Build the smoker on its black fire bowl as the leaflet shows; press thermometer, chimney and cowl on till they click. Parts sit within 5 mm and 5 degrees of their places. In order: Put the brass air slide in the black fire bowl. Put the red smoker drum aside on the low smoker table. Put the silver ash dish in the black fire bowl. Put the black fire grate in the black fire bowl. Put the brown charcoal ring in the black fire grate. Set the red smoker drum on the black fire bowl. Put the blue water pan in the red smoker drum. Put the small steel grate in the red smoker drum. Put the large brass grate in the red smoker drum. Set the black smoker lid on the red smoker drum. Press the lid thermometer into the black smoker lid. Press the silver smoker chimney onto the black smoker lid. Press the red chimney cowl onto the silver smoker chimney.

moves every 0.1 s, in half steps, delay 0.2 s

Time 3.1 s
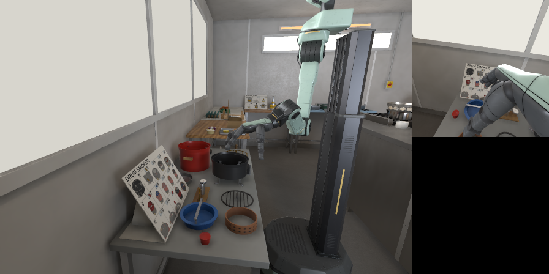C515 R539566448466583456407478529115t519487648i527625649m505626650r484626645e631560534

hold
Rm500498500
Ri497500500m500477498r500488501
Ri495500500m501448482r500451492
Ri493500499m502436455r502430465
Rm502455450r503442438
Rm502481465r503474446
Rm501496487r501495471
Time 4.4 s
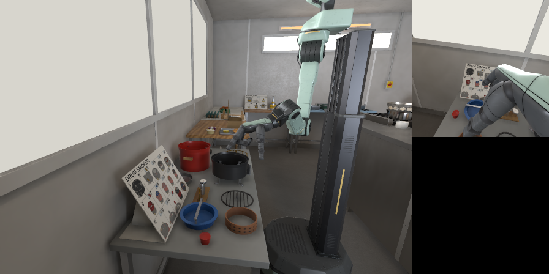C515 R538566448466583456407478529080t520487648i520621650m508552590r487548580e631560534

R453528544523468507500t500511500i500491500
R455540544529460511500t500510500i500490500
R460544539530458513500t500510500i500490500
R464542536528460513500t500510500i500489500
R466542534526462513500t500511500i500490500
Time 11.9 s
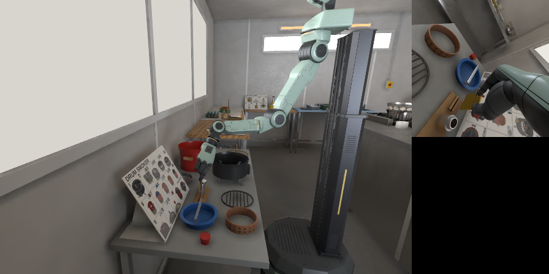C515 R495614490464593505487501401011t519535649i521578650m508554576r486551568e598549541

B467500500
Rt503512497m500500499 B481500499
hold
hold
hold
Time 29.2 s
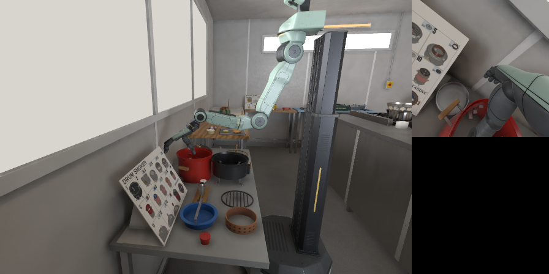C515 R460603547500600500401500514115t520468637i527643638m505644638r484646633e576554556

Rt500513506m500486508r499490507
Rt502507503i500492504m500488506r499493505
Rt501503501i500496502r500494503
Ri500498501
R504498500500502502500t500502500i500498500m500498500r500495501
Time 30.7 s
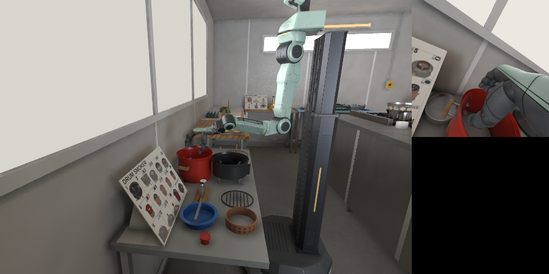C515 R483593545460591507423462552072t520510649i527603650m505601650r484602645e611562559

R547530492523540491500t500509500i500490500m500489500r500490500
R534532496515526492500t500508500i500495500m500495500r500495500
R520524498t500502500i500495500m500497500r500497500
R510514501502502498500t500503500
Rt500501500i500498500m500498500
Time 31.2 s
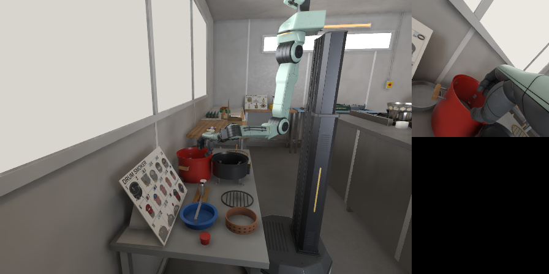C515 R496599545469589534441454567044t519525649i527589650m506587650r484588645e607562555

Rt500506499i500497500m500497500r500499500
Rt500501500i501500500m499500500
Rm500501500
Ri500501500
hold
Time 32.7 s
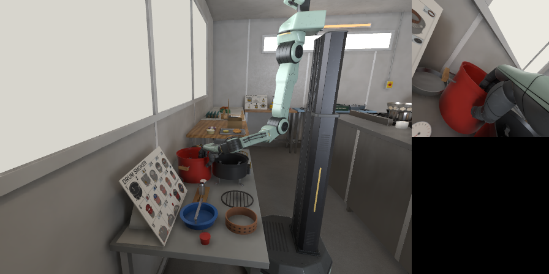C515 R497616545470589534441454567039t519527649i527586650m506585650r484586645e606562554

Rt500504500i500498500m500498500
Rt499497500m500499500
Rt500501500i500497500m500497500r500497500
Rt500504500i500496500m500495500r500496500
Rt500504500i500496500r500496500
Rt500504500i500496500m500495500r500496500
Rt500503500i500496500m500495500r500496500
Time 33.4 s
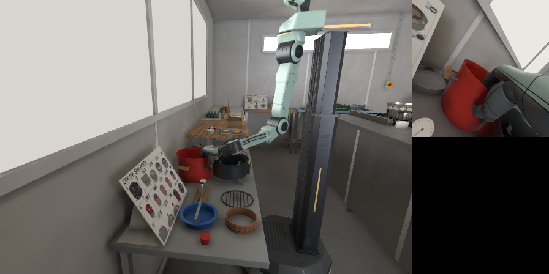C515 R497619545470589534441454567029t520533648i527580650m506580650r484582645e606562554

Rt500503500i500496500m500495500r500496500
Rt500503500i500496500m500495500r500496500
Rt500503500i500495500m500495500r500496500
Rt499503500i500495500m500495500r500496500
Rt499504500i500495500m500495500r500496500
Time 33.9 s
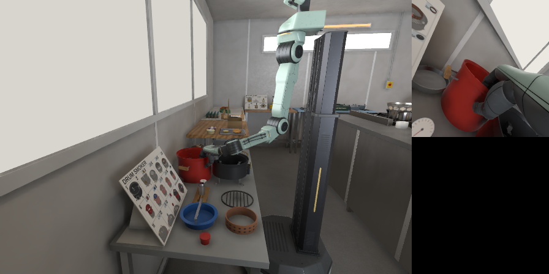C515 R497619545470589534441454567016t520538648i527574650m506573650r484576645e606562554

Rt500504500i500495500m500495500r500496500
Rt500504500i500495500m500495500r500501500
Rt501500500i500499500m499500500r500499500
Rt501512496i500493497m500498498r500498499
Rt503524490i499486493m500494496r500497499
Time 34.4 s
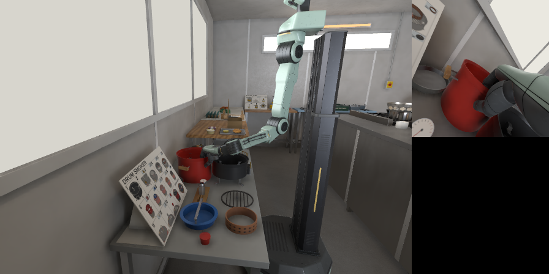C515 R497618545470589534441455567005t519542649i527568651m505565650r484572645e606562554

Rt504532486i499482492m501491495r500495498
hold
Rt504529487
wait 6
R493480507505500505500
R486462518509500507500
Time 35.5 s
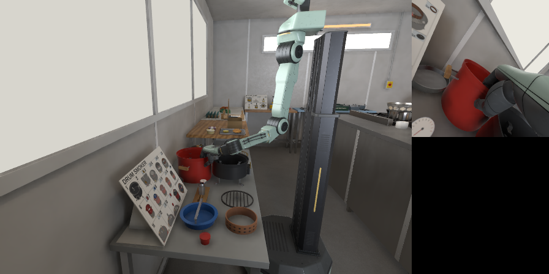C515 R497619545470589533441455567000t520546647i527566649m506565649r483571645e606562554

R482452536509500507500
R481446557
R491454576505496505500
R503472590
R509484596505496505500
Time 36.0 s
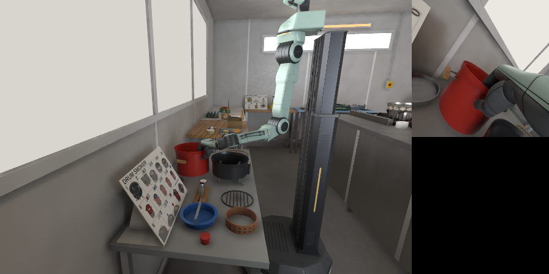C515 R493609555468588535441452565001t520545648i527566649m506564649r484571645e608562556

R507490596507494505500
R507496596507494505500
R507502590507494505500
R505512572t503530487r501495498
R502522550
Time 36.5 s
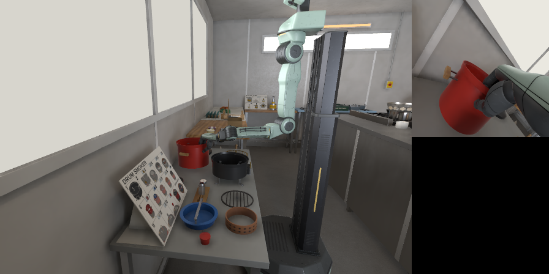C515 R494608581466588533437453562001t520545648i527566649m506564649r483571645e619563561

R501522528
R502514514
R500502504
hold
R500494498507500507500
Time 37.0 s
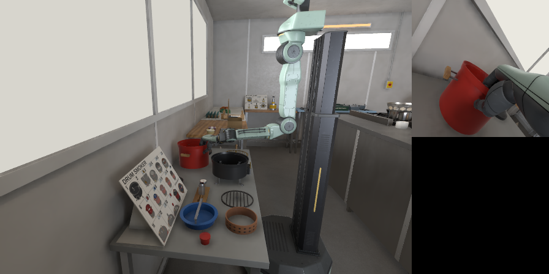C515 R494614592466588533437452561001t520545648i527566649m506564649r484570645e621562561

R502494500
R502494500507498505500
R502494500507500505500
hold
R502492500505500505500
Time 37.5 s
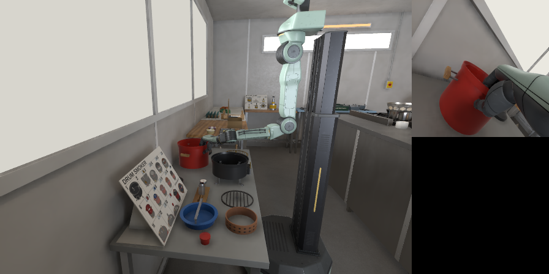C515 R494614592464587535437450560001t520545648i527566649m506564649r484570645e621562561

hold
hold
R502506498507500505500
R502516498
R502516498
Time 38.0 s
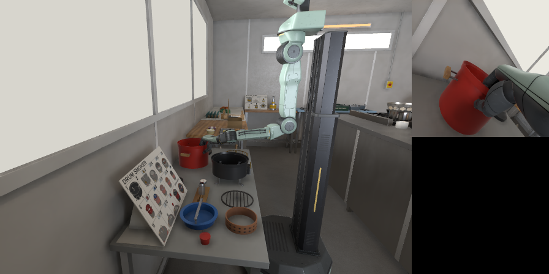C515 R494614592463586535438449560001t520545648i527566649m506564649r484570645e621562561

R502510500
R502506500t502530487i500484494
R502504500
R502502500
hold
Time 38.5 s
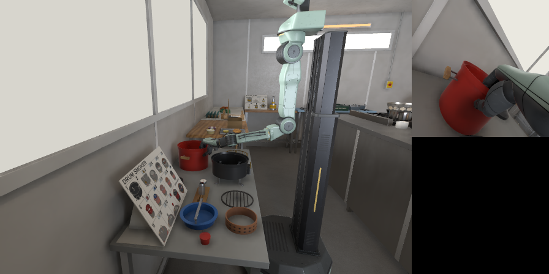C515 R494619591463586536438449559001t520545648i527566649m506564649r484570645e620563561

hold
hold
hold
R500504502500500498500t500515495i499492497m500496498r500497499
Rt500499500i500499500m500499500r500499500
R502502500504500502500i500501500m500501500r500501500
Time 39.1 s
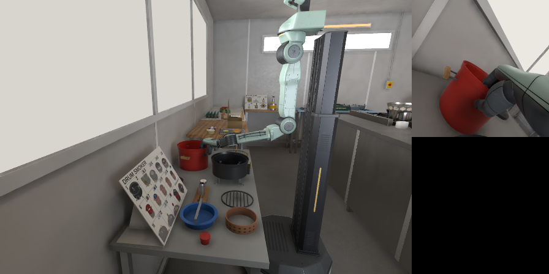C515 R494619591463586535438449560001t520545648i528566649m506564649r484571645e620562561

R504498500t500499500
R502476500i500500499r500501500
R502446498t500499500m500501500r500501500
R500422498t500496500i500504500m500505500r500505500
R500412500t500491500i500509500m500511499r500509499
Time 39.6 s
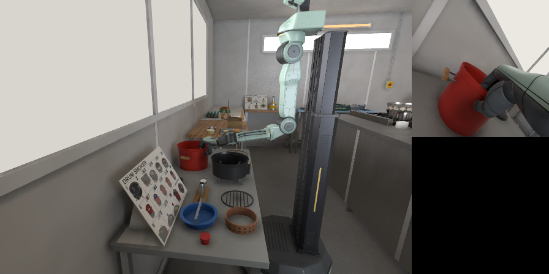C515 R494615591463586535438449559006t520542648i527568649m506566650r484573646e621563561

R498408500t500489500i500512501m500515500r500511500
R498410502t500489500i500511501m500512501r500509500
R500410500t500495501r500504500
R500410500
R500414500t500502500r500499500
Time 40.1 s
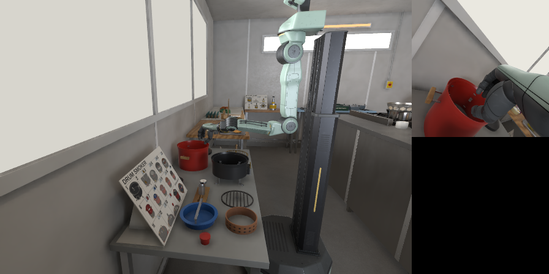C515 R494593591463586536438449559033t519529648i527581650m506582650r484584645e623562561

R500420500
R498438500
R498462500
R500482500
R500494500
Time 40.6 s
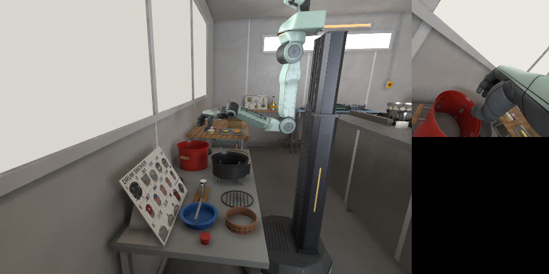C515 R494570591463586536438449559036t519529649i527583650m506583650r484585645e620563561

hold
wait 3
R500502500
hold
hold
hold
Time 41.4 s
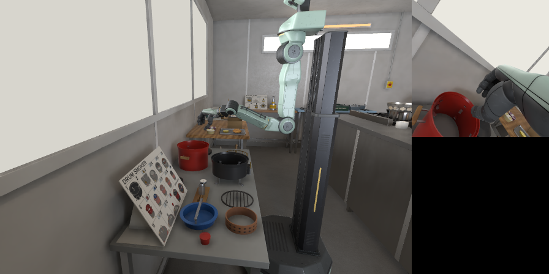C515 R494569591463586536438449559036t519529649i527583650m506583650r484585645e619563561

Rt500498501i500504500m500501500
Rt500481502i500523499m499513500r500505500
Rt500455496i500549490m499538495r499523499
Rt500439483i500555483m500554487r499547492
Rt499449477i499543480m500554478r500555483
Rt498471481r501545480
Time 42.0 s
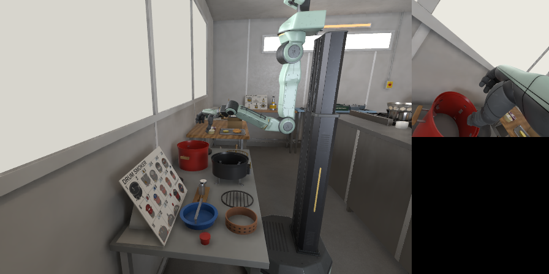C515 R494569591463586536438449559099t519497649i528620646m505610648r483600645e619563561

Rt500490489i500512491
Rt501497496m500506496r500511492
Rt501499498
R500504500
R500516500e500516500
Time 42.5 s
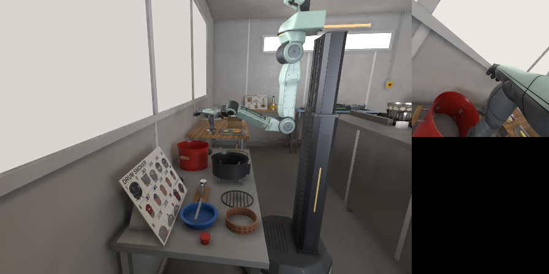C515 R494569591463586536438449559115t519457626i527655626m505655627r484655623e619563561

R500530500e498534500
R500544500e500544500
R498552500e502542500
R500550500e502540500
R500544500e502540500
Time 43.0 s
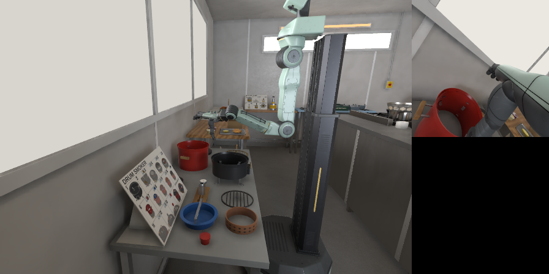C515 R494577591463586536438449559115t519456626i527655626m505656627r484656623e619569561

R500540500e500540500
R500538502e500540500
R500538500e500540500
R500538500e500540500
R500530500e496540500
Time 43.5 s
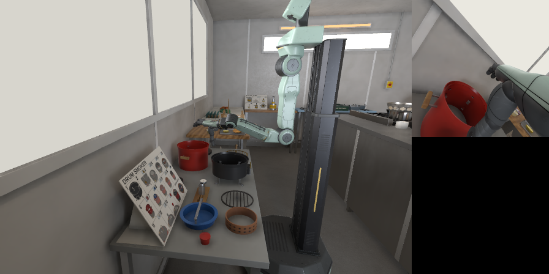C515 R494589591463586536438449559115t519456626i527655626m505656627r484656623e619580561

R500514500e496528500
hold
hold
hold
hold
